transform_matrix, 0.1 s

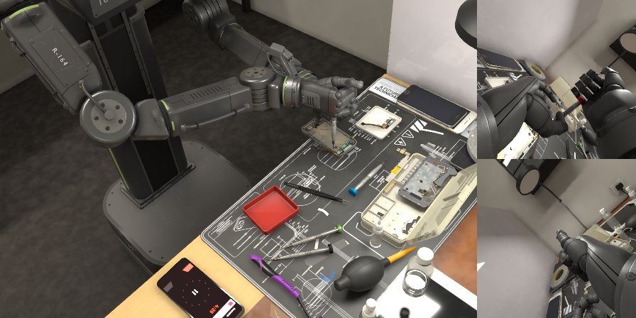R 554 180 169, 40 92 1, 91 -40 8, 0, tips 46 84 65, 19 39 48, 4 38 45, -11 35 39, -24 36 53. L 530 141 89, 73 -68 0, -68 -73 -1, 11, tips 15 -22 91, 14 -57 92, 5 -36 62, -8 -34 55, -18 -33 50. Base. Camera 937 -415 763, -53 39 -75, 69 72 -11
right matrix: -0.077 0.912 0.402 0.554 0.019 -0.402 0.916 0.180 0.997 0.078 0.014 0.169; gripper: 0.000; thumb: 0.046 0.084 0.065; index: 0.019 0.039 0.048; middle: 0.004 0.038 0.045; ring: -0.011 0.035 0.039; little: -0.024 0.036 0.053
left matrix: -0.003 -0.683 0.730 0.530 -0.008 -0.730 -0.683 0.141 1.000 -0.008 -0.003 0.089; gripper: 0.011; thumb: 0.015 -0.022 0.091; index: 0.014 -0.057 0.092; middle: 0.005 -0.036 0.062; ring: -0.008 -0.034 0.055; little: -0.018 -0.033 0.050
base: 0.000 0.000 0.000

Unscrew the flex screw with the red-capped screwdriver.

right matrix: -0.077 0.912 0.402 0.555 0.019 -0.402 0.915 0.180 0.997 0.078 0.013 0.169; index: 0.019 0.041 0.047; middle: 0.004 0.040 0.045; ring: -0.011 0.037 0.038; little: -0.024 0.037 0.053
left matrix: -0.003 -0.744 0.668 0.549 -0.005 -0.668 -0.744 0.161 1.000 -0.005 -0.002 0.089; thumb: 0.015 -0.022 0.090; index: 0.015 -0.056 0.092; ring: -0.008 -0.034 0.056
